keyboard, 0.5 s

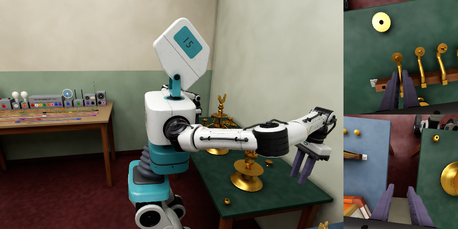R 512 493 650, -10 100 -1, -13 0 99, 32. L 236 683 1609, 9 100 2, -19 0 98, 9. Base. Camera 741, 1 34 94, 100 -2 0

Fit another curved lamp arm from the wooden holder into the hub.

L> d30 r89 s24 e1 x9
